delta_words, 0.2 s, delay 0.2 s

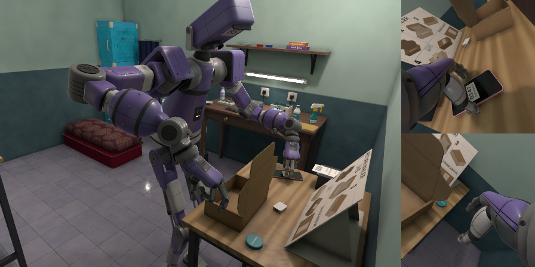R 39 438 579, 0 100 -1, 90 0 -43, 68, tips 15 5 125, 24 88 126, 6 88 125, -10 40 66. L 443 598 1052, 0 100 -1, 14 1 99, 83, tips 15 2 124, 24 -96 126, 7 -96 125, -10 -40 66. Base. Camera 1429, 2 38 93, 100 -5 0

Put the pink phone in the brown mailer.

R right 0 open 1t500500500i500500500m500500500r500499500 L down 16 tipaway 0 open 1t500500500i500500500m500500500r500500501 B500500500
